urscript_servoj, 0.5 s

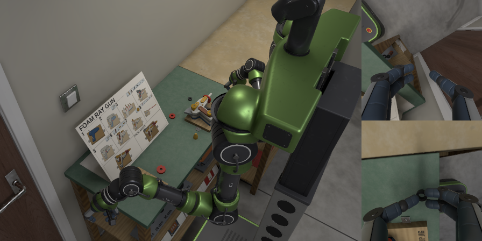R joints 55 -7 115 32 -83 129, 340 -488 30, 0 0 -100, -100 1 0, 9, tips 0 -13 130, 12 13 131, -12 13 130. L joints 32 -8 131 -14 -71 -156, 420 458 136, 23 11 -97, 55 80 22, 30, tips 0 24 146, 12 -24 146, -12 -23 146. Torso joints 668. Base. Camera -106 829 1281, 34 -59 -73, -85 -53 3
servoj([0.9563, -0.1301, 2.0150, 0.5554, -1.4520, 2.2491]) # right
rq_move(236) # right
set_thumb([0.000, -0.013, 0.130]) # right
set_index([0.012, 0.013, 0.131]) # right
set_middle([-0.012, 0.013, 0.130]) # right
servoj([0.5609, -0.1413, 2.2823, -0.2432, -1.2379, -2.7294]) # left
rq_move(194) # left
set_thumb([0.000, 0.024, 0.146]) # left
set_index([0.012, -0.024, 0.146]) # left
set_middle([-0.012, -0.023, 0.146]) # left
set_torso([0.668])
set_base([0.000, 0.000, 0.0000])

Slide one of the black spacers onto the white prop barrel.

servoj([0.6567, -0.1317, 2.1876, 0.5273, -1.5258, 2.3961]) # right
rq_move(255) # right
set_thumb([0.000, -0.010, 0.128]) # right
set_index([0.012, 0.011, 0.130]) # right
set_middle([-0.012, 0.011, 0.129]) # right
rq_move(193) # left
set_index([0.012, -0.024, 0.147]) # left
set_base([0.000, 0.000, 0.0002])
